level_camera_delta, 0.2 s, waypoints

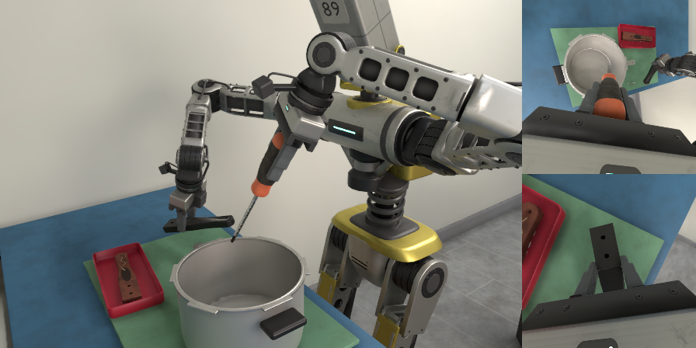R -219 518 1039, -18 95 26, 38 -18 91, 41. L 11 242 686, -44 88 18, -15 -27 95, 35. Base. Camera 611, -1 35 94, 100 3 0

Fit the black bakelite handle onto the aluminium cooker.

R499492489494460484490 L500500500500500500490
